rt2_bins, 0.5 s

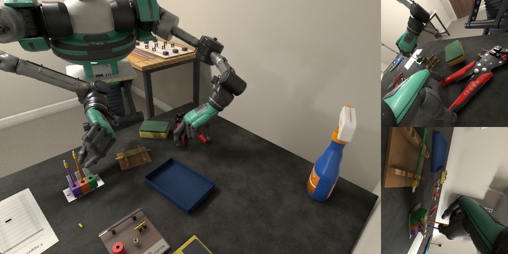R 566 -119 82, 55 -70 -45, 81 57 10, 5, tips 15 33 124, 15 61 126, 6 43 74, -10 40 66, -22 39 60. L 521 207 19, 1 -3 -100, 23 97 -3, 91, tips 14 4 125, 24 -102 126, 6 -102 126, -10 -40 61, -22 -40 55. Base. Camera 1059 -67 457, -76 36 -54, 43 90 0

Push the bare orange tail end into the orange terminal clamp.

0 129 138 154 220 136 130 242 128 128 128 128 128 128 128 128 128 128 128 128 128 128 128 128 128 128 128 128 128 54 128 128 128 128 130 128 128 128 128 128 128 128 128 128 128 128 128 128
